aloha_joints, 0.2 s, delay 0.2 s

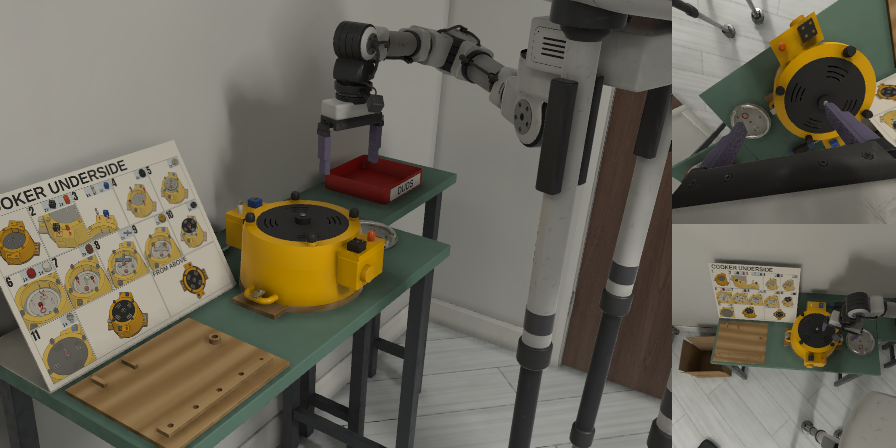R joints 25 95 -74 130 -76 98 -73, 507 228 1003, 0 0 -100, 0 100 0, 110. Torso joints 641. Base. Camera -461 1088 1447, 69 -60 -41, -64 -77 4
[0.439, 1.663, -1.295, 2.276, -1.319, 1.719, -1.273, 1.00, 0.641, 0.000, 0.000, 0.000]

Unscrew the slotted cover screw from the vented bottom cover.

[0.440, 1.663, -1.293, 2.278, -1.319, 1.719, -1.272, 1.00, 0.641, 0.017, 0.044, 0.015]
